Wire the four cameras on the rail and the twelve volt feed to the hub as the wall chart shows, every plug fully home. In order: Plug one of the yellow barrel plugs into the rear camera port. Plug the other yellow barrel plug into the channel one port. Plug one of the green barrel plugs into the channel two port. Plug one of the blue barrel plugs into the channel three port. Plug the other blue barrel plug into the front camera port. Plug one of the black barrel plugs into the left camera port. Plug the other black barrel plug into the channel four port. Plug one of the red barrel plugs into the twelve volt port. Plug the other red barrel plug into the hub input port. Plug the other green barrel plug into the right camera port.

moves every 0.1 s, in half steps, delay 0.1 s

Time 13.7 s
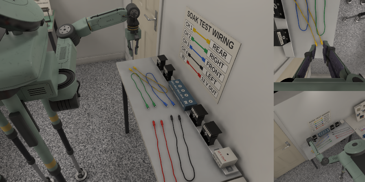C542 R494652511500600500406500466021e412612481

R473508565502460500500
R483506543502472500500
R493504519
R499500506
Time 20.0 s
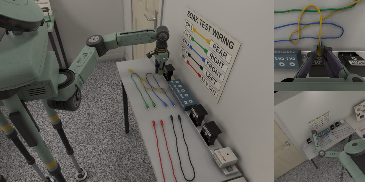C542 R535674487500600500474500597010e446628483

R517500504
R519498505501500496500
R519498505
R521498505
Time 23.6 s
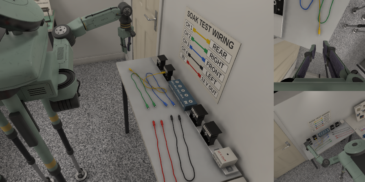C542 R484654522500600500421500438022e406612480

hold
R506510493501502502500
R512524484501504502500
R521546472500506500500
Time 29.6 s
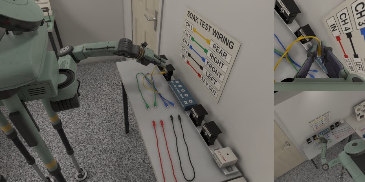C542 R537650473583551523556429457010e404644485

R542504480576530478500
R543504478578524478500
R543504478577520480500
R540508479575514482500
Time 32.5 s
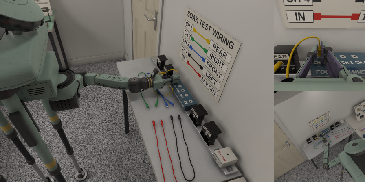C542 R557670467596500526526500404010e412679479

R502526500499500504500
R502526500
hold
hold
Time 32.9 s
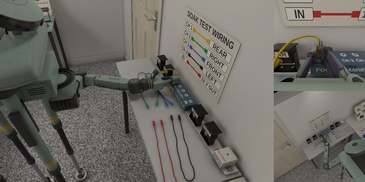C542 R557672466597499526526500403010e412681478

hold
R501510502497500503500
R500504502498500501512
R500502500
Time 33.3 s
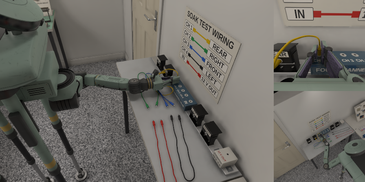C542 R557672467597500526526500403010e412681478

R500498500
hold
hold
R492500498
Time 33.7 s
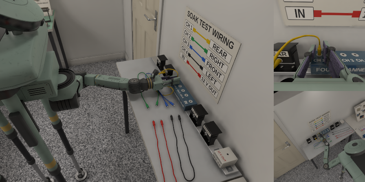C542 R557672467597500526526499403022e412680479

R481498495
R463488491498500508500e471470509
R453474488496500517500e465428524
R452454488492500531500e477378535
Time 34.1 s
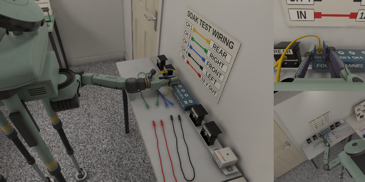C542 R551670465596504526526499403022e408678479

R455442491489500543500e487352534
R458438485485500550500e493322527
R459436482483498551500
R461440474477494552500
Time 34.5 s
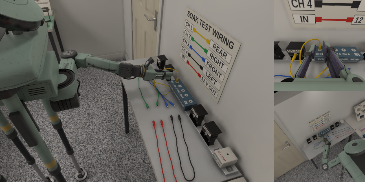C542 R542659463591534525527499404022e404650485

R462458462465486551500
R464476446453478548500
R465492433449468547500
R467502428449460545500e580460493
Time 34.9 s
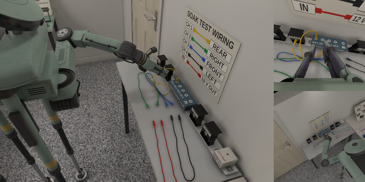C542 R534651454571568520540485410022e409617483

R466506423451452547500e596482497
R465508427455448548500e601498499
R465506425461446550500e611504495
R465506427467446549500e604498487
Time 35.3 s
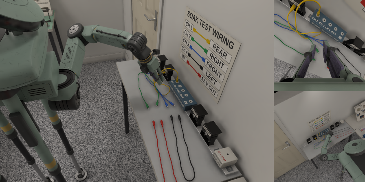C542 R526653439539591511573477436022e426611482

R468506432474446547500
R471504441481452543500
R480502456488464532500
R488502474493480521500
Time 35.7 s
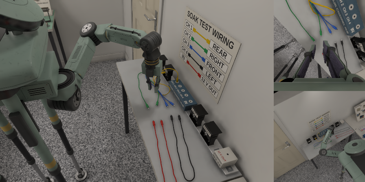C542 R520653426507600503595494469022e444608478

R495500488496490509500
hold
hold
hold
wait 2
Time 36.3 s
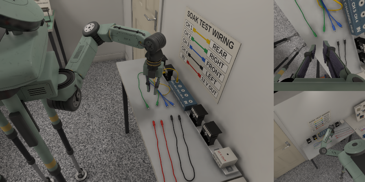C542 R519654423500600500597500475022e447607476

R500502498
hold
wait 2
R506510510
R515522520500500502500
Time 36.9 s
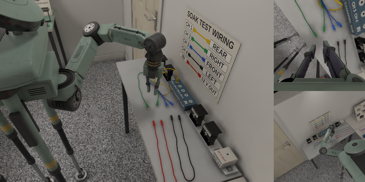C542 R519654423501600500597500475022e447607476

R528542536e504520507
R537556549500498500500e506528510
R537570550e505536512
R532578543e507542512
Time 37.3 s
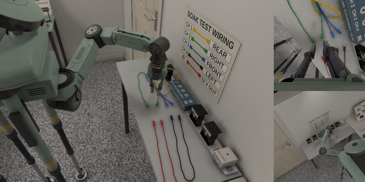C542 R525663431500600500597500476022e449611478

R522584528500498500500e508540510
R511582515
R503570505
R501552502
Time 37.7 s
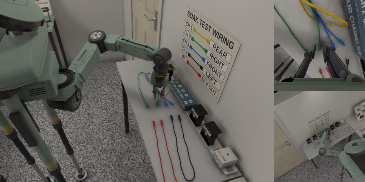C542 R529680437499600500597501477022e450620480

R500532500
R500518500
R500506500
hold
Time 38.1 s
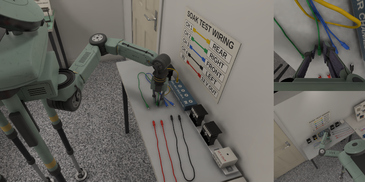C542 R529686437499600500597501477022e451624481

hold
R500500500500500498478
hold
R500500500500500500500
hold
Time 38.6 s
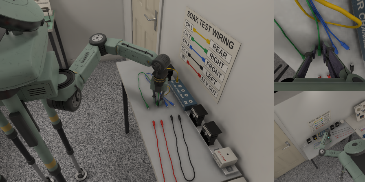C542 R529686437500600500597500477016e450625481

hold
hold
hold
hold
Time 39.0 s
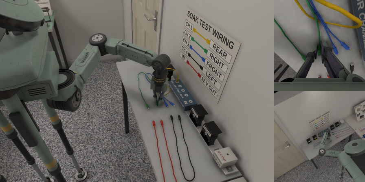C542 R529686437500600500597500477010e451625481

hold
hold
R500484500
R500466500e499480496
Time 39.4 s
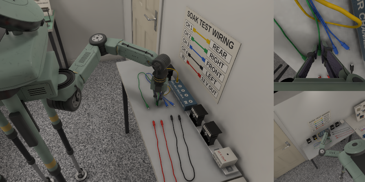C542 R529686437500600500597500477010e451625481

R500440500e496464493
R501420502500502498500e494458490
R511410507503512488500e485462494
R519412513508522477500e476470498
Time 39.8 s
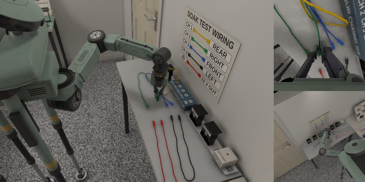C542 R529675437501600500597499476010e450619480

R530422520515534465500e464482505
R540432529522544452500e452496511
R546440532530548448500e445506515
R547446533535548445500e440514516
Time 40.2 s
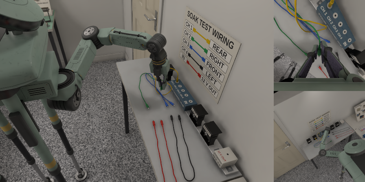C542 R535659441524597507587481454010e443614481

R546458530541544442500
R542474529544538441500
R540490529546532439500
R537502526548528440500
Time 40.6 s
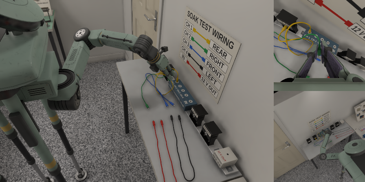C542 R544650447563575519558470424010e431619484

R533508523548522440500
R532508520550518442500
R530512520549514444500
R529518518546510448500
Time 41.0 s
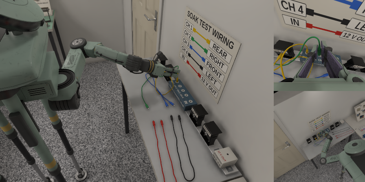C542 R552650453590535526534482407010e422636487

R526534513534504461500
R522550510523500475500
R517560504511500488500
R514562503
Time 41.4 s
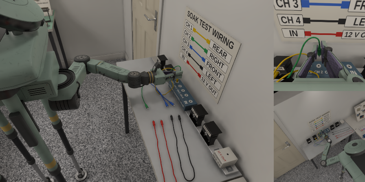C542 R557656456596502527527499404010e420662485

R510550502
R508536502
R504516501
hold
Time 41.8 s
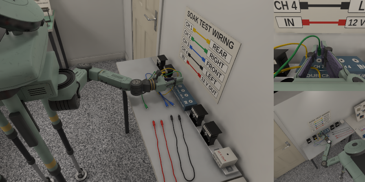C542 R559666457596500527527500404010e421671483

R500500500
hold
hold
hold
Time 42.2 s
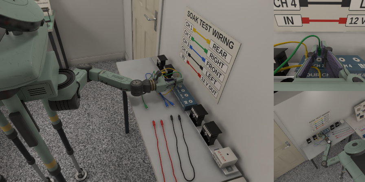C542 R559667457596500527527500404010e421671483

hold
R500504500
R500508500500500498500
R500512500
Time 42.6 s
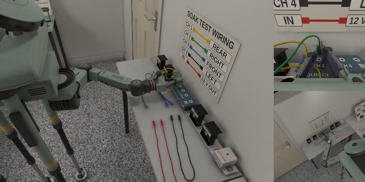C542 R559667457596500527527500404010e421671483

R500514500
R500516500500500502500
R500518500
R500520502
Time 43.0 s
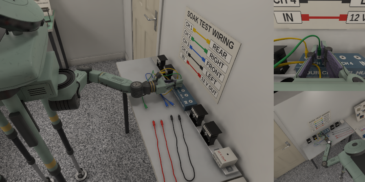C542 R559669457596500527527500404010e420674482

R500522502
R501524502497500505500
R502524500
R502522500499500506500
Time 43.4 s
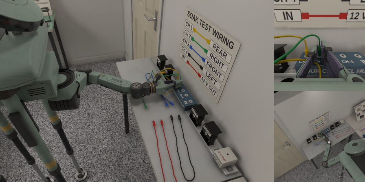C542 R559671457596499527527500404010e420676481

hold
hold
R500510500499500504500
R500504500500500502512
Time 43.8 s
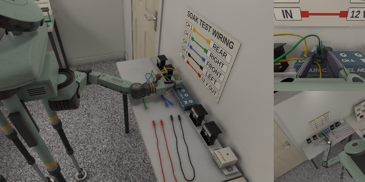C542 R559672457596499527527500404010e420676481

R500502500
hold
R498498500500500500500
hold
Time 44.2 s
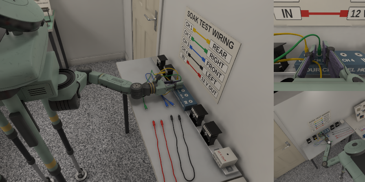C542 R559672457596500527527500404022e420675481

R490500498
R479498495500500502500
R463486491498500510500
R451472490493500519500
